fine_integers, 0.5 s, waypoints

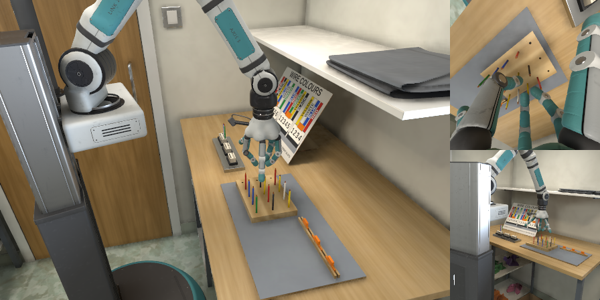R 476 -209 136, 0 1 -100, 97 -26 0, 22, tips 0 -19 147, 113 -37 129, 11 15 147, -11 15 146, -112 -37 129. Base. Camera 23 -912 630, 37 80 -48, 90 -44 -4
47592,-20922,13588,-24841,-19104,-79,2197,0,-1933,14694,11327,-3687,12874,1123,1516,14662,-1137,1491,14618,-11232,-3651,12944,0,0,0

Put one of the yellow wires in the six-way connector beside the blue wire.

47332,-23249,9188,-24888,-19148,2,2190,0,-1922,14692,11342,-3701,12860,1123,1531,14660,-1136,1506,14616,-11200,-3680,12978,-22,29,0
